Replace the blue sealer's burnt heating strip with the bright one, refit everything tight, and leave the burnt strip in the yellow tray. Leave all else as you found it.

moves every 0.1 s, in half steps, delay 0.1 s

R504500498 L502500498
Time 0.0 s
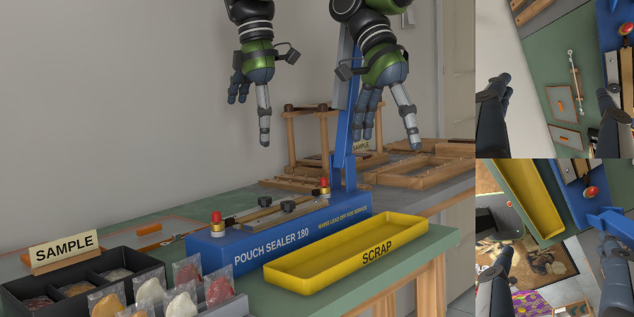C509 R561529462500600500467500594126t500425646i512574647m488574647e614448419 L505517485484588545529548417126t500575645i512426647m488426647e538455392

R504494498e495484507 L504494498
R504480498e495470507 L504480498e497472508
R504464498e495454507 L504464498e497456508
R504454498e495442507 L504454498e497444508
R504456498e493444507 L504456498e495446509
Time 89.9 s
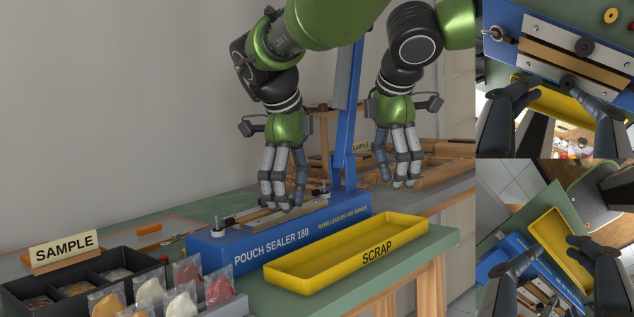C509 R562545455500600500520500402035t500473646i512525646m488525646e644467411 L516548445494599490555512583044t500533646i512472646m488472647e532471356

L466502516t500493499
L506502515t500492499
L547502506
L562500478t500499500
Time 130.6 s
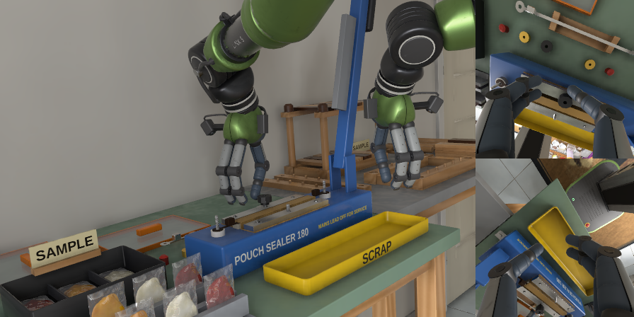C509 R562545455500600500520500402035t500473646i512525646m488525646e644467411 L500547459493599490555512583040t500529645i512472646m488472646e525467373

hold
L498502498
hold
hold
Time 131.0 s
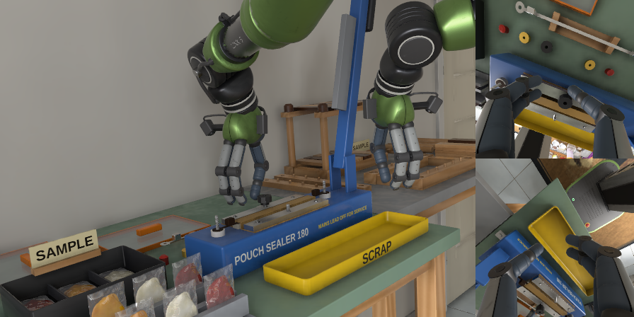C509 R562545455500600500520500402035t500473646i512525646m488525646e644467411 L500547459493599490555512583040t500529645i512472646m488472646e525467373

hold
L513502506502500500500t500497500i500503500m500503500
L524504513t500491498i500507499m500506499
L538506513504500498500t500498500i500503500m500502500
L541506507t500489497i500509498m500508498
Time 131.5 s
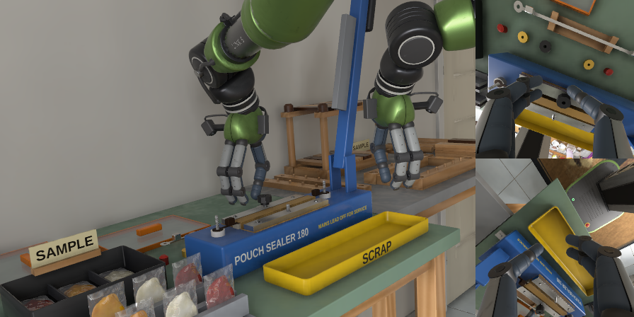C509 R562545455500600500520500402035t500473646i512525646m488525646e644467411 L501548460493599490555512583035t500526645i512474646m488474646e525467373

L538506497t500503502i500499501m500499501
L529506490502500498500t500503501
hold
hold
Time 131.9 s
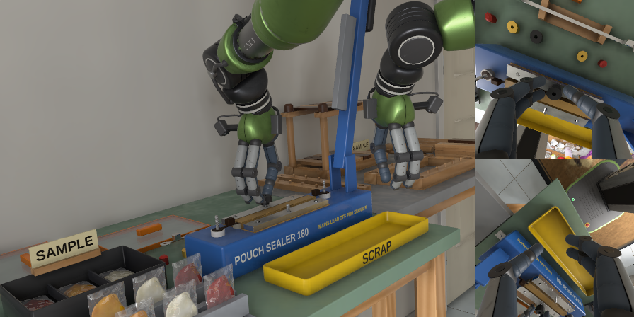C509 R562545455500600500520500402035t500473646i512525646m488525646e644467411 L507548461494599491555510583030t500524645i512477646m488477646e526468372

L503502496
hold
hold
hold
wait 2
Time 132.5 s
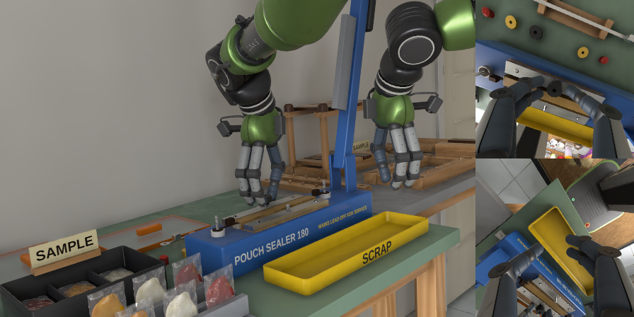C509 R562545455500600500520500402035t500473646i512525646m488525646e644467411 L508549460495600492555510583034t500526645i512476647m488475647e527468371

Lt500496500i500506500m500505500
hold
Lt500496500m500505500
Lt500496500i500506499m500505500
Lt500496500i500506500m500505500
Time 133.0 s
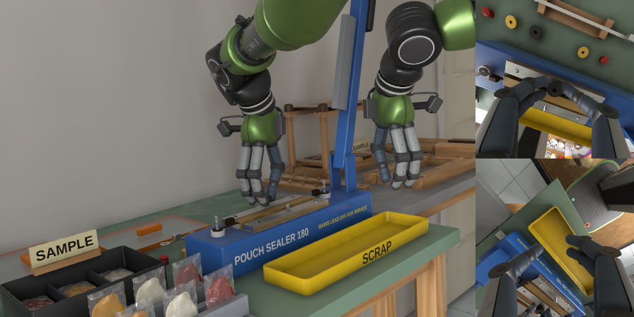C509 R562545455500600500520500402035t500473646i512525646m488525646e644467411 L508549460495600492555510583025t500522645i512481647m488480647e527468371

Lt500496500i500506500m500505500
Lt500496500i500505500m500505500
Lt500501500i500500499m500505500
Lm500502500
Lt500492497i500508497m500505498
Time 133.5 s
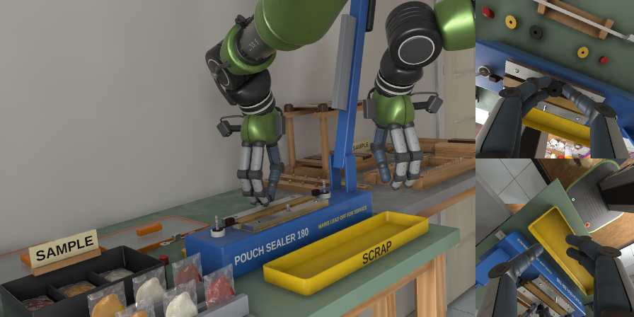C509 R562545455500600500520500402035t500473646i512525646m488525646e644467411 L508548460495600492555510583018t500520646i512485647m488485647e527468371

Lt500484494i500514496m500510496
Lt500484494i500514496m500511495
L500500500i500512496
L500498498t500485494i500512495m500512495
L500494498t500483493i500514494m500513494
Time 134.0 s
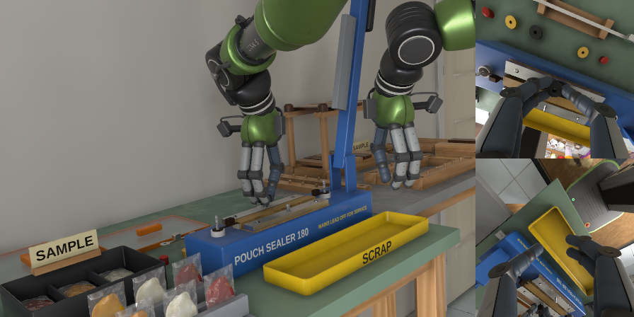C509 R562545455500600500520500402035t500473646i512525646m488525646e644467411 L508549460495600492555510583014t500518645i512488647m488487646e527468371

L500492498t500481492i500515493m500515494
L500488500t500480491i500516493m500515493
L500482500
L502482498t500484493i500514494m500513494
Lt500488496i500511496m500510496
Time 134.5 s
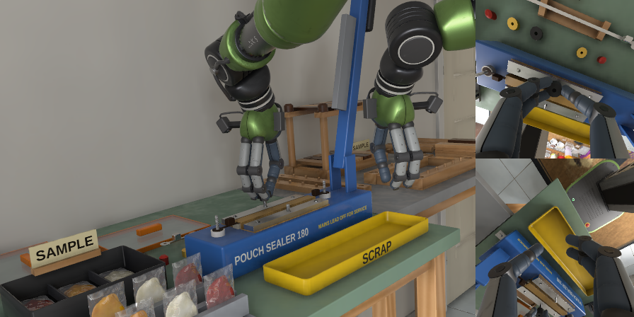C509 R562545455500600500520500402035t500473646i512525646m488525646e644467411 L508546460495600492555510583013t500517644i512488646m488487646e527468371

hold
Li500512495
hold
hold
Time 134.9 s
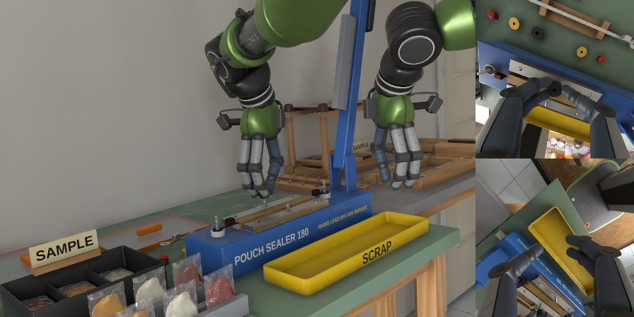C509 R562545455500600500520500402035t500473646i512525646m488525646e644467411 L508546460495600492555510583014t500518644i512488646m488487646e527468370

hold
hold
L492484503502496500500
L479472513502490500500
L451476530500476500500
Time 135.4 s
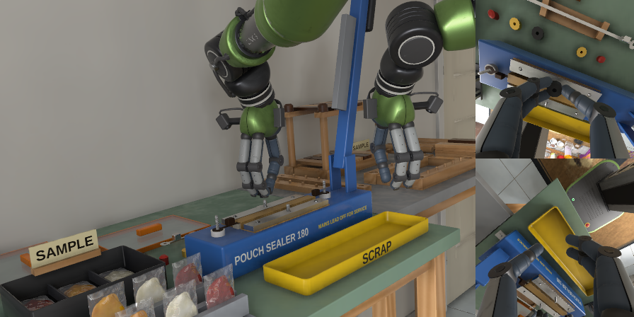C509 R562545455500600500520500402035t500473646i512525646m488525646e644467411 L507545460495600492554509583014t500518644i512488646m488487646e527468370

L427498545500462500500
L419538550500458500500
L431576543500464500500
L455600528t500485494i500514494m500511496
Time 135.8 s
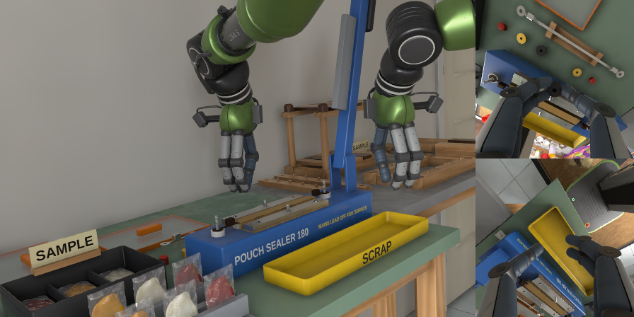C509 R562545455500600500520500402035t500473646i512525646m488525646e644467411 L497545466497600491539509592014t500518644i512488646m488487646e523466376

L477608513500488502500t500483493i500515493m500513495
L492594503t500481492i500517492m500514494
L498576498
L500552496
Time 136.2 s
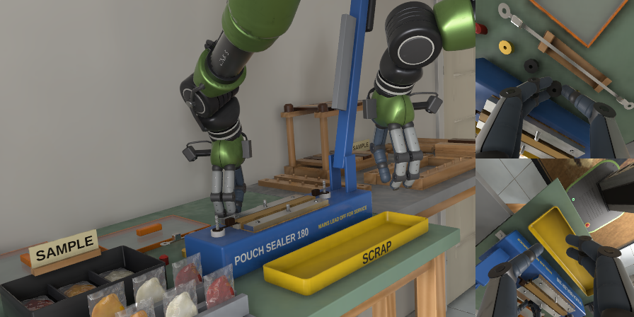C509 R562545455500600500520500402035t500473646i512525646m488525646e644467411 L493561469497600490532510594013t500517644i512488646m488487646e518460388

L500536496
hold
hold
hold
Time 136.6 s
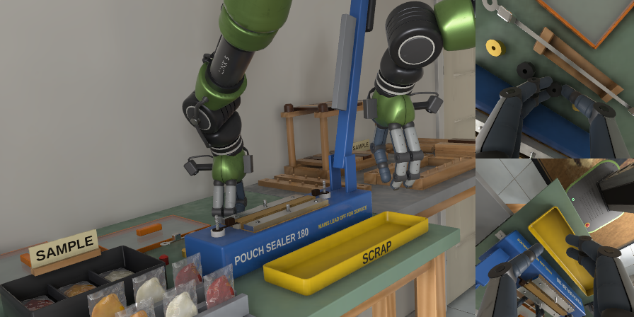C509 R562545455500600500520500402035t500473646i512525646m488525646e644467411 L493566469497600491531510594013t500517644i512488646m488487646e515456394

hold
hold
Lt500491497i500509497m500507498
Lt500499500i500501500m500501500
Lt500502500i500499500m500499500
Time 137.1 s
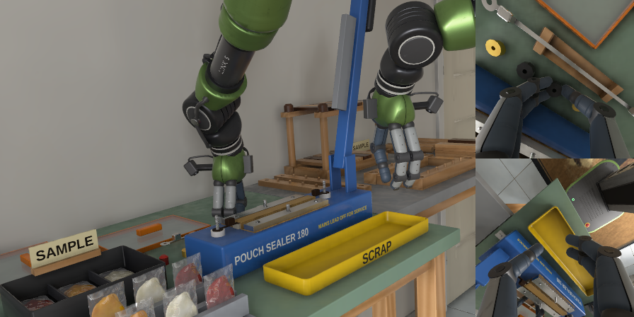C509 R562545455500600500520500402035t500473646i512525646m488525646e644467411 L493566469497600491531510594013t500517644i512488646m488487646e515456395

Lt500503500i500498500m500497500
Lt500504500i500497500m500496500
Lt500508501i500489500m500490500
Lt500510501i500487500m500490500
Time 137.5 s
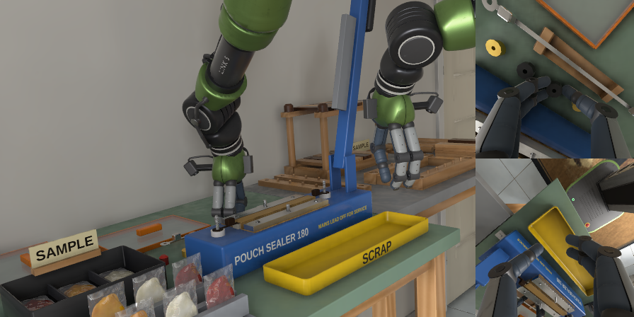C509 R562545455500600500520500402035t500473646i512525646m488525646e644467411 L493566469497600491532510594019t500520644i512485647m488483647e515456395

Lt500512502i500491500m500493500
Lt500511501i500496500
Lt500510501
L502494500t500509501
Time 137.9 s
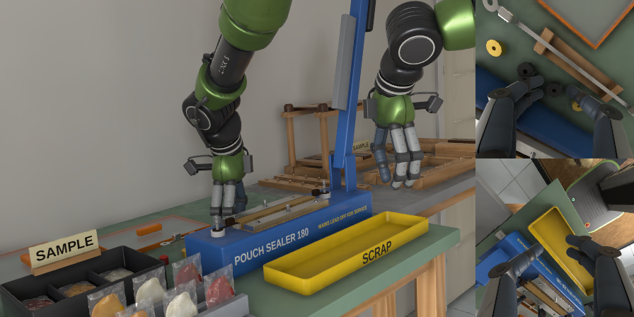C509 R562545455500600500520500402035t500473646i512525646m488525646e644467411 L493565469497600491531509594036t500527645i512474647m488475647e515456394

L502472502
L502440502t500505501
L500404500500502500500t500496501
L503388492504514498500t500492500
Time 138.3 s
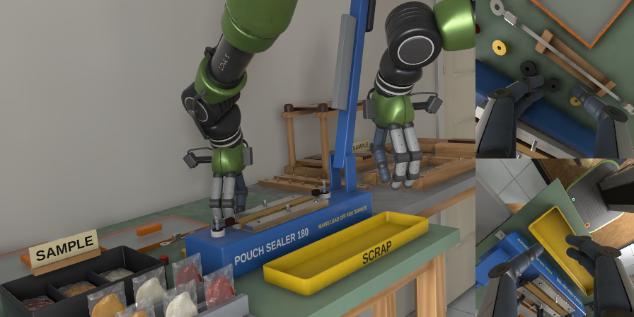C509 R562545455500600500520500402035t500473646i512525646m488525646e644467411 L493561470497600491532509594044t500535646i512474647m488475647e517459391

L508388485509536495500t500492500
L512408480513552494500
L512434480513558492500
L510460485511548493500
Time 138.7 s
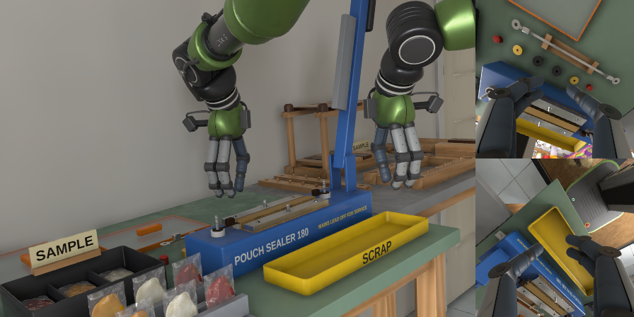C509 R562545455500600500520500402035t500473646i512525646m488525646e644467411 L494544468498600496548504588036t500527646i512474647m488475647e521465379

L507480491507530495500
hold
hold
hold
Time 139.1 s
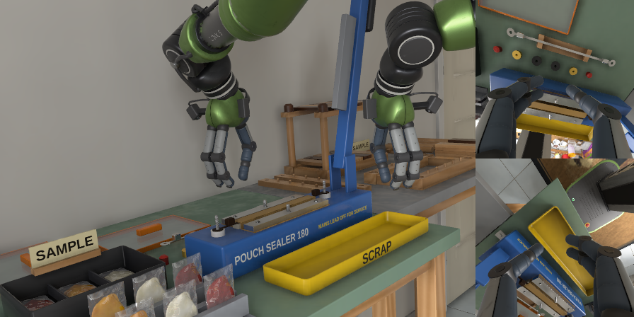C509 R562545455500600500520500402035t500473646i512525646m488525646e644467411 L495540466500600500562500579035t500527646i512474647m488475647e521466376

hold
L500502500
hold
hold
L500500498
